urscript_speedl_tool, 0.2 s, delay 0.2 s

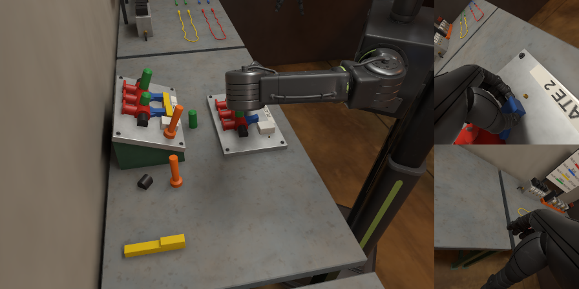R 289 473 1282, 0 100 0, -91 0 40, 81, tips 13 -10 103, 18 89 104, 3 90 105, -11 90 102, -24 88 86. L 121 709 997, 0 100 0, 20 0 -98, 17, tips 12 -25 104, 19 -54 105, 5 -54 105, -8 -36 47, -18 -35 42. Base. Camera 749, 0 68 73, 100 0 0

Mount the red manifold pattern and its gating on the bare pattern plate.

speedl(in_tool([0.000, 0.000, 0.000, 0.00, 0.00, 0.00]), a=5) # right
rq_move(0) # right
set_thumb([0.000, 0.000, 0.000]) # right
set_index([0.000, 0.000, 0.000]) # right
set_middle([0.000, 0.000, 0.000]) # right
set_ring([0.000, 0.000, 0.000]) # right
set_little([0.000, 0.000, 0.000]) # right
speedl(in_tool([-0.002, 0.003, -0.003, 0.00, 0.00, -0.05]), a=5) # left
rq_move(191) # left
set_thumb([0.000, 0.011, 0.000]) # left
set_index([0.002, -0.013, -0.003]) # left
set_middle([0.001, -0.012, -0.003]) # left
set_ring([0.000, 0.000, 0.000]) # left
set_little([0.000, 0.000, 0.000]) # left
set_base([0.000, 0.000, 0.00])
